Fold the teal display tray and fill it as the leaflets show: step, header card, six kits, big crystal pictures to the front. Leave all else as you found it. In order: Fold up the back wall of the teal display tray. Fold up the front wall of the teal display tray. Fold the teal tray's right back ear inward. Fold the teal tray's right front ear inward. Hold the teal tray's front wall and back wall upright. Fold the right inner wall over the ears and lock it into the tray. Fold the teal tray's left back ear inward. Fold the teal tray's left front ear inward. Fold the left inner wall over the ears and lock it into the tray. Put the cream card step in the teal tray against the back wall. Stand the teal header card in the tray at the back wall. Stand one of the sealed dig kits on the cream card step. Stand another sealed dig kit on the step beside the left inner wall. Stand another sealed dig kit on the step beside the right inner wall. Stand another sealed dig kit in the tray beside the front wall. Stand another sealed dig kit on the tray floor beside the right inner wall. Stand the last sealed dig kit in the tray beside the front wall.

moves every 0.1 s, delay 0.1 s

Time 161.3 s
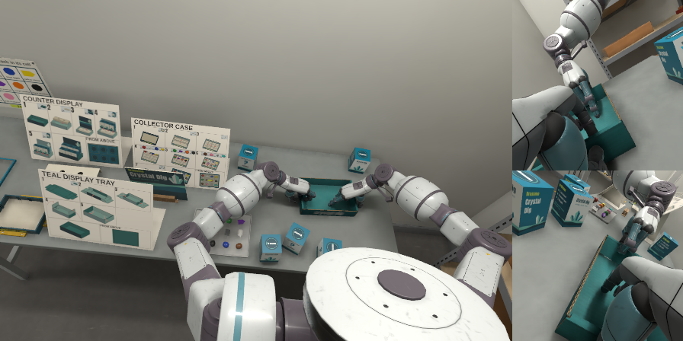C555 R633813429501600498400501501083t521486652i522626653m509554594e696718338 L582810430531595494405531500005t524459633i526423636m509444579e467757353

L507505502499500520500t500500499i500499500
L506507502499500521500t500503500i499496500
L506508502499500521500t500506501i499494499m500501506
L505510502499500521500t500506501m500502509
L504510502499500520500t501505501i500497499m500502509e523481523
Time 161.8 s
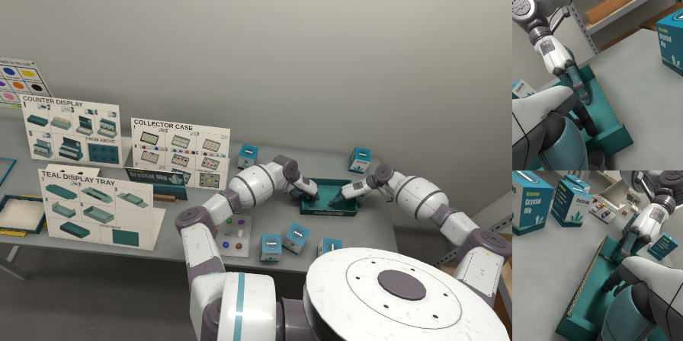C555 R633813429500600498400500501083t521486652i522626653m509554594e696718338 L583812430498600495400498500013t524465633i525417636m509445582e473748364

L503511502499500519500i500499499m500502506
L502511502499500518500t500497499i500502499m500499506
L501509502499500512500t500491497i501507498m500499502
Lt501486495i502512496m500499498
Lt501482494i502514495
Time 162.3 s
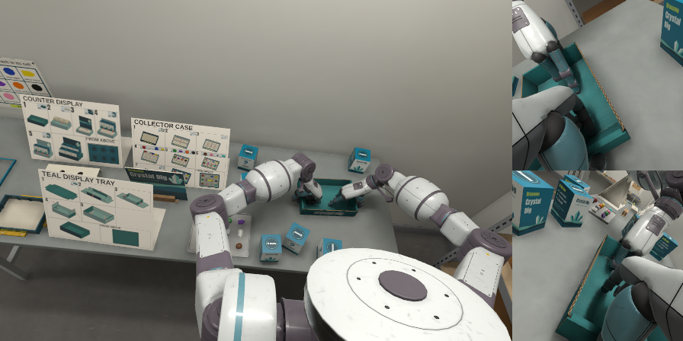C555 R633813429500600498400500501083t521486652i522626653m509554594e696718338 L582815430471595495404471500015t524467633i526419634m509446590e484740372

Lt501485495i501508497m500500496
Lt501488496i501506498m500500496
Lt501486495i501507497
Lt502481492i502513495m500500496
Lt502480492m500500496
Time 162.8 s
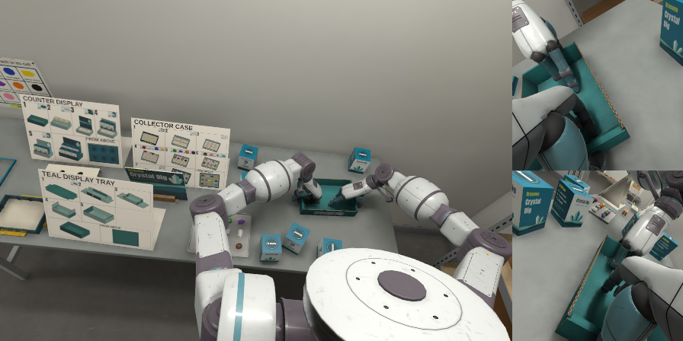C555 R633813429500600498400500501083t521486652i522626653m509554594e696718338 L582815430471596495404471500011t524465633i526421633m509445584e483740372

L501504502t502478491i502515494
L501503502m500500497
L501503502i502511495m500500497
Li501508496
L502502502t502480491i501506497
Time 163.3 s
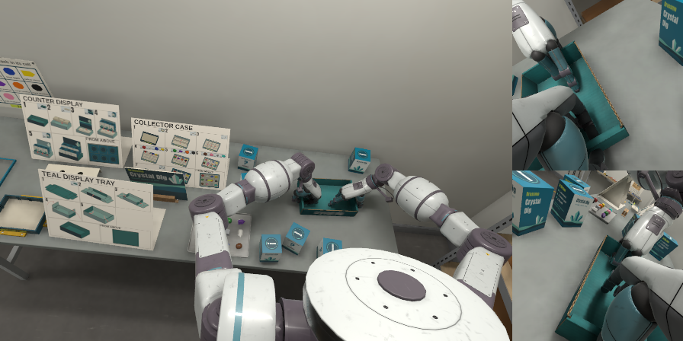C555 R633813429500600498400500501083t521486652i522626653m509554594e696718338 L581815430471595495404471500005t525462632i528430631m509443581e483740372

L502502502i501505498
Ri501486503 L502502502
L502502502
hold
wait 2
L501501502499499495500
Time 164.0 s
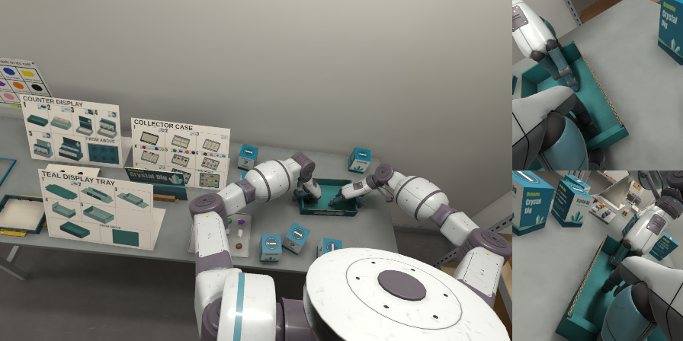C555 R633813429500600498400500501083t521486652i521626653m509554594e696718338 L581814430470595495405470501004t525461633i528430631m509442580e483740372

Ri502486503 L500498502500499491500t503481490
L499496502500499487500
L499494502500499485500i501503499m500502499
Ri502485504 L498493502500499482500t503480489i500503499m500502499
L496492502501499481500m500502499
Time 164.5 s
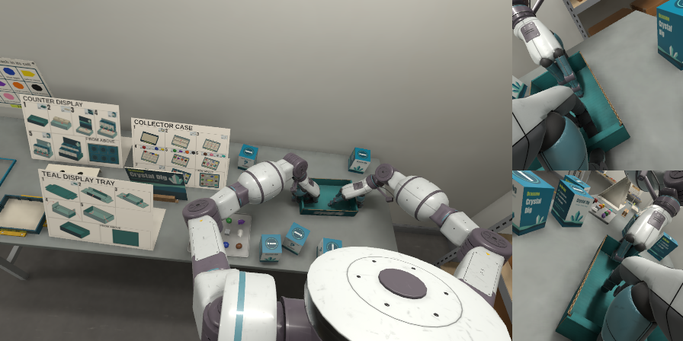C555 R633813429500600498400500501084t521486652i522627653m509554594e696718338 L582813430485599494401485502005t525462634i528431631m508440583e478743369

L496491503501498482500m500502499
L497494503500498485500t503474486i502510497m500502499
L500498502499499490500t502479490i503515494m500502498
Lt501481491i503517492
Ri501487503 Li502518490
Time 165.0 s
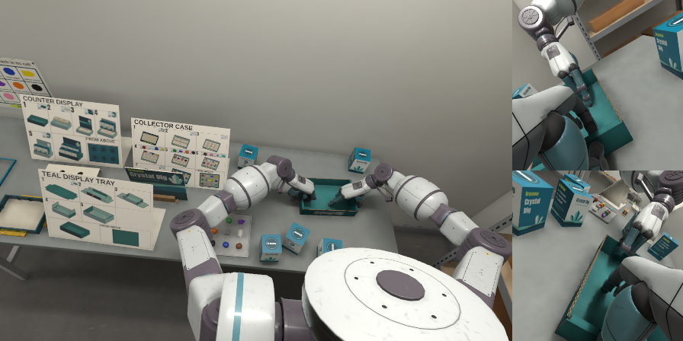C555 R633813429501600498400501501083t521486652i522625654m509554594e696718338 L580810430509599495400509500000t527453631i529428636m508443580e469749362

Lm500501499
Lt502482490i503516490
Ri502486503
L504503502500500499500
L504506502500500498500
L504509502
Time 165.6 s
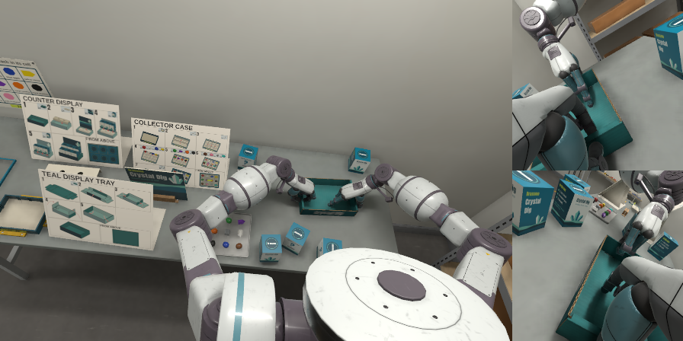C555 R633813429501600498400501501083t521486652i521626654m509554594e696718338 L580810430509599495400509500000t526454632i527429636m508444579e469749361

L504512502
L504515502
L504517502t501482492i504516489
Ri503486503 L503518502
L503518501
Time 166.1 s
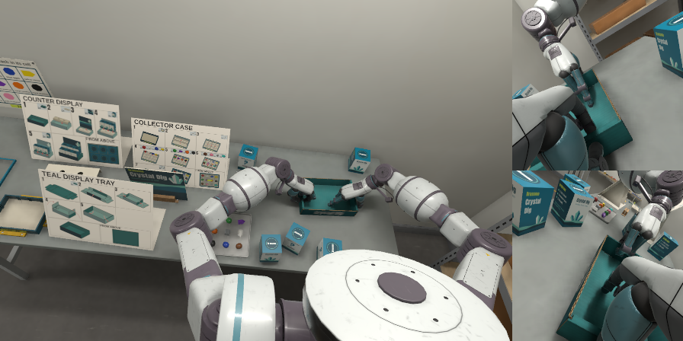C555 R633813429501600498400501501083t521486652i521626654m509554594e696718338 L581811430511599495401511500000t526455631i527429634m508444579e469750360

L502518501
Ri504486504 L502519501
hold
hold
hold
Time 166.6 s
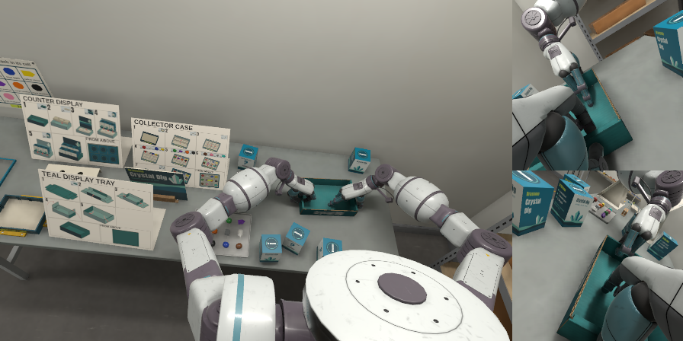C555 R633813429500600498400500502083t521486652i521626654m509554594e696718338 L581812430511599496401511500000t526455631i527430633m508443578e470750360

Ri505486503
R502518499t500503501i505483504 L502515501t501488495i502509495e501502500
R500509498499499490500 L501507502499500500500t500498499i500502499m500500501e498499501
R498494498t500502501 L501500502t500501500i500500501
R497473498499499491500e507475504 L501498502i500499500m500500501
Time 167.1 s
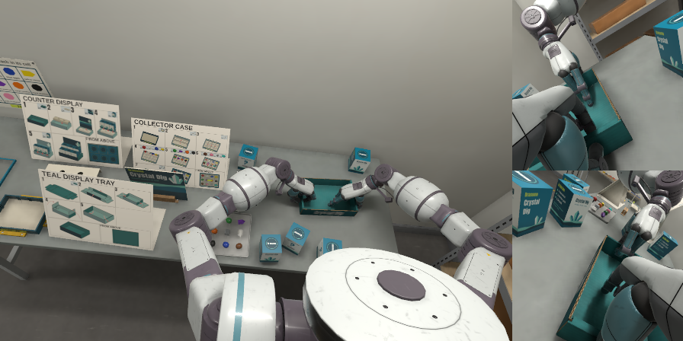C555 R633812429501600498400502502080t521489652i521624654m509554594e696718338 L581812430511599495401511499000t526456631i527429633m508443578e469750361

R495452502500499492500e507468506 L500495501t500501500
R488439509501499492500i498508499e501465512 L500493499t500501500i500498500
R480443513500498489500i497515497e491469521 L499494497t500505501i499496500
R473450520500498487500i497514496e480471531 L499493497t499510502i498490501m500502505
R474460523500498487500e476475531 L499486500t499512502i498488501m500500507
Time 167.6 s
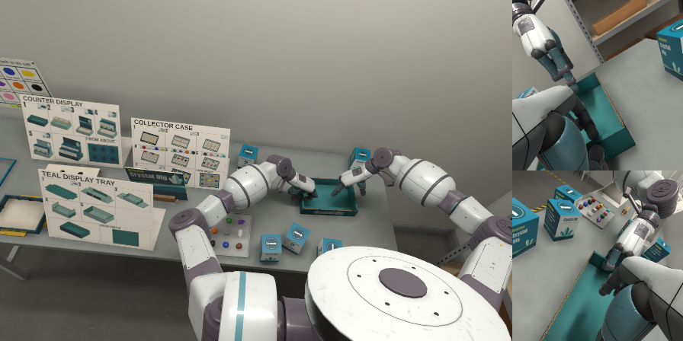C555 R628787432516599499401516501078t521489653i523622655m509554593e699704341 L581807430511599496401511500005t526460632i527426633m508444579e468749362

R485479515500499492500 L500479500t499512501i498487501m500500507
L500474498t499511502i498488501m500500507
R502506497 L501465497t499507501i499492502m500501506
L502463499m500501505
L500480499m500501503
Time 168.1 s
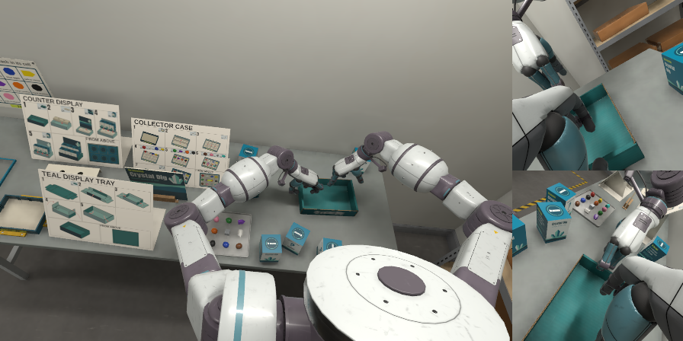C555 R623778438525597499403525500078t521489653i522621655m509554593e693697350 L581791431511599496401511500029t524476635i524408636m508445590e465744364

Lt500501500
Lm500500501
L500503500
hold
hold
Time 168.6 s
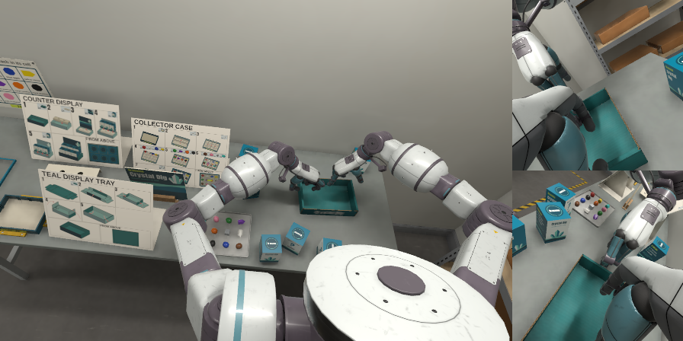C555 R623778438525597499403525500078t521489653i522621655m509554593e693697350 L581788431511599495401511500030t524477635i524407636m508446593e464742365

R500504498
R500505498 L500504498
R500505498 L500504497
R500504498 L500504497
hold
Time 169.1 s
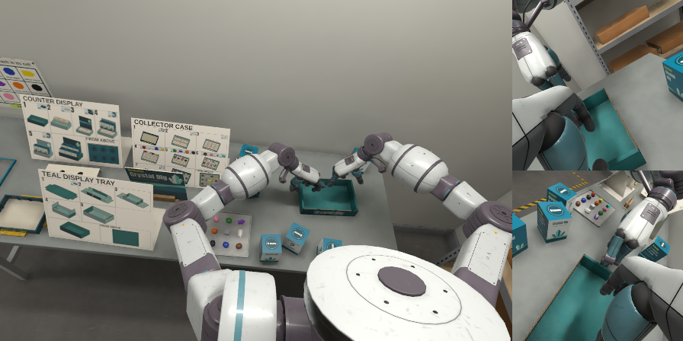C555 R623779437525597499403525500078t521489653i522621655m509554593e693698349 L581789430511599495401511500030t524477635i524407636m508446593e464742365

L500502499
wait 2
Lt500501502i499497503
Lt501508511i498488512
Lt502522518i497475517
Lt501531514i499474512
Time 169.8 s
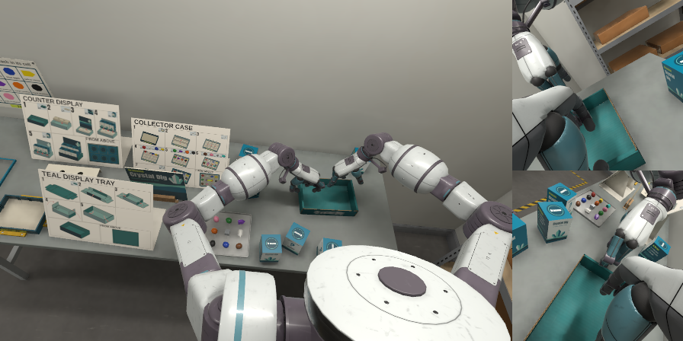C555 R623779437525597499403525500078t521489653i522621655m509554593e693698349 L581789430511599495401511500035t524479638i523402642m508446593e464742364

Lt500526506i500481504
Lt497514500
Lt496505499i500495499
Lt497503499
hold
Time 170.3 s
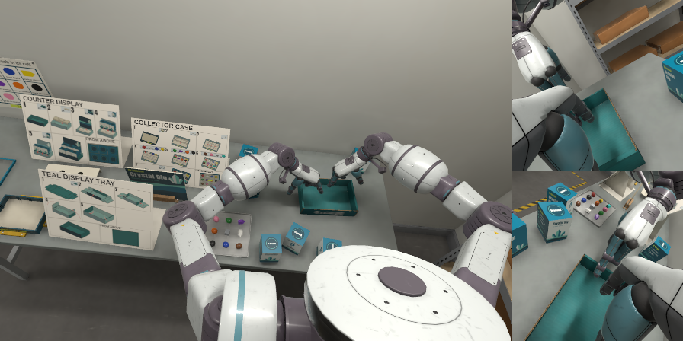C555 R623779437525597499403525500078t521489653i522621655m509554593e693698349 L581789430511599495401511500082t523512652i522372653m508446593e464742364

hold
hold
R500476500 L500474500t500493501i500501500
R501451499500501500500e508478498 L497449500t500490502i500504502e489479510
R509436494501505501500e518471488 L482439499t500488501i500507501e479473507
R520446483500510502500e527476477 L465456495500501500500t500489500i500510501e470479497
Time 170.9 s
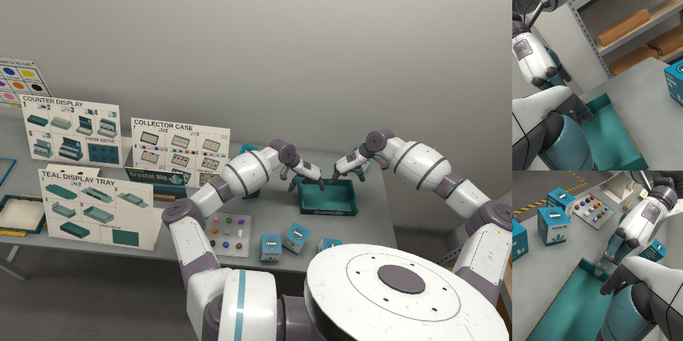C555 R623770438525597499403525500078t521489653i522621655m509554593e695694349 L581779430511599495401511499078t522508653i522372653m508446593e462739366

R533459473499516504500e538483461 L447474494t500489500i500510500e460487487
R541464468500520505500 L439481495500501501500t500489500i500508499
R546467465500523505500 L433487495t500489500i500508499
R547469463501523505500 L433488494500501502500t500493500i500509500
R546468464501523506500 L431487495t500496500i500510500
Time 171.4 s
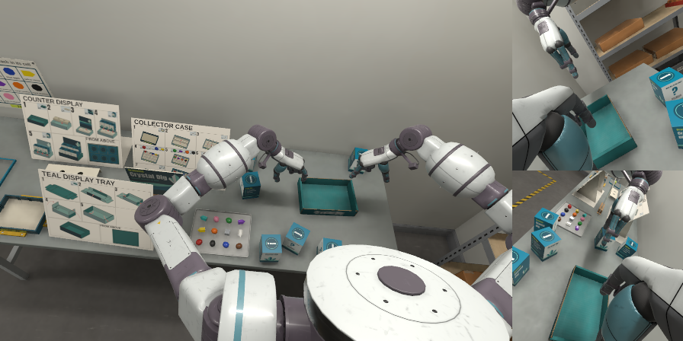C555 R638748424519598494406520527078t521489653i522621655m509554593e712684328 L556764429510599496401510501053t522490653i522388655m508446593e443730361

R546468464502523505500 L432487495t500497500i500506500e460482474
R545469464502522505500 L432488495499501502500t500497500i500505500e462481474
R545469464502522504500 L432488495t500497500i500505500e465480474
R545469464502522504500 L432488495500501502500t499500500i500502500e467481473
R545469464503523504500 L432488495t500496500i500505500m500500498e469481473
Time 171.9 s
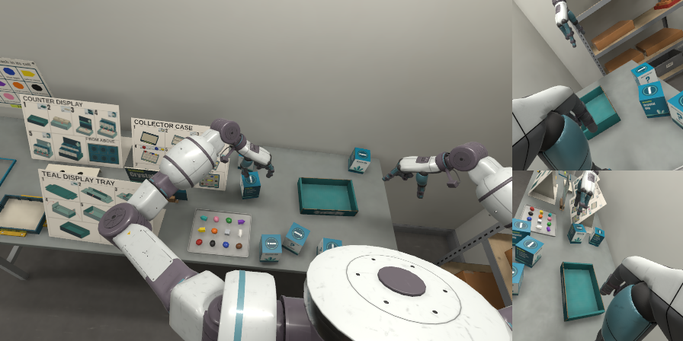C555 R660732405508599494422510562078t521489653i522621655m509554593e727678293 L522758427508600497400508502042t522485653i522399655m508446593e422722348

R544470465503522504500 L432488494500501502500t500498500i500501500m500500501e472481474
R541471467504521503500 L432488494t500497500i500503500m500501500e475481475
R534475472503517502500 L432487495500501502500t499500500i500499500m500500501e477480476
R526482479502513501500 L432489496e480481477
R515491490501507501500 L432489496500501502500e482481479
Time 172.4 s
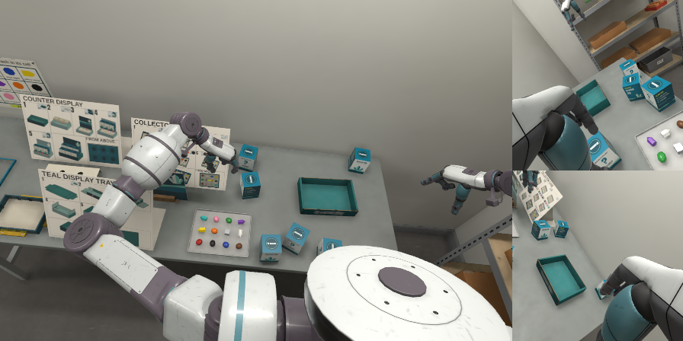C555 R681717387501600499450501587078t521489653i522621655m509554593e729673259 L488751426506600498400506503037t521482653i522403655m508446593e408712335

R505497498500503500500 L432488497e484481480
L432489496500501502500t501500500
R499500501 L433488496
L433487495500501502500
L433487495
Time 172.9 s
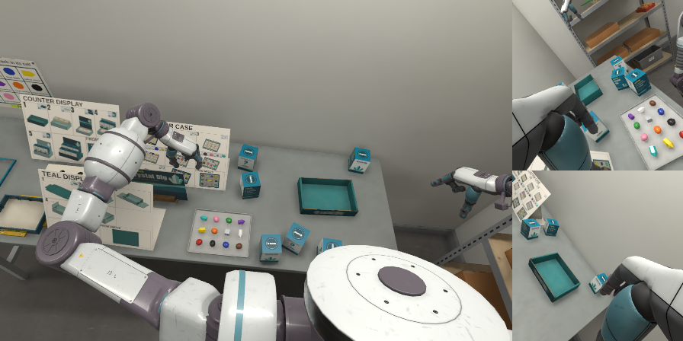C555 R684715385500600500456500590078t521489653i522621655m509554593e729672254 L454745425504600499400504504038t521482653i522402655m508446593e399704325

L433487495500501502500
L433488495e495486495
L433488495500500503500
L435488496500500503500
L447491496
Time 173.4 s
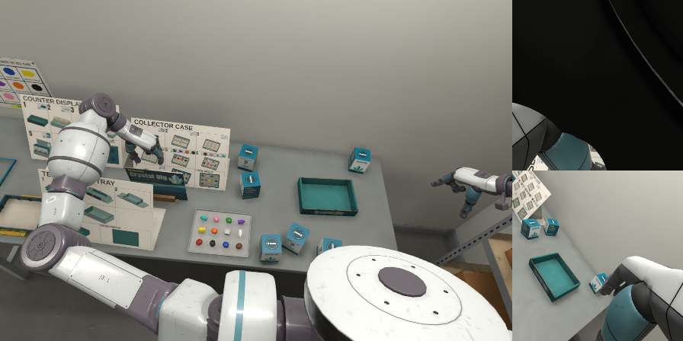C555 R684714384500600500456500590078t521489653i522621655m509554593e729672254 L420738423503600500400503505038t522482653i522402655m508446593e396697321

L460493498500501502500
L478496499
hold
hold
hold
